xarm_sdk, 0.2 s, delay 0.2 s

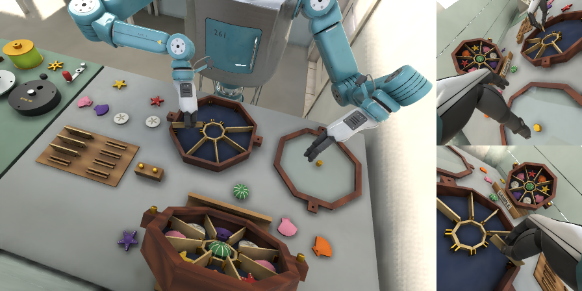R 469 -48 69, 8 2 -100, 92 38 8, 0, tips 16 39 124, 21 53 125, 4 53 125. L 480 354 132, 0 0 -100, -71 71 0, 96, tips 15 12 123, 21 -106 124, 4 -106 125. Base. Camera 886 115 629, -54 -8 -84, -26 96 7
right.set_servo_cartesian([469.1, -48.0, 68.9, 175.3, 0.6, 112.1])
right.set_gripper_position(0)
right.move_thumb(15.6, 39.4, 123.8)
right.move_index(20.6, 53.5, 124.9)
right.move_middle(4.3, 52.8, 125.5)
left.set_servo_cartesian([480.3, 353.7, 132.2, -180.0, 0.1, -134.9])
left.set_gripper_position(850)
left.move_thumb(15.2, 12.0, 123.1)
left.move_index(21.2, -105.7, 124.2)
left.move_middle(4.1, -106.2, 125.3)
base.move(0.0, 0.0, 0.0)

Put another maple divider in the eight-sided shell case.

right.set_servo_cartesian([470.3, -48.3, 54.4, 176.6, 2.4, 114.7])
right.move_thumb(17.2, 54.2, 118.5)
right.move_index(20.1, 45.0, 121.5)
right.move_middle(4.9, 46.5, 122.7)
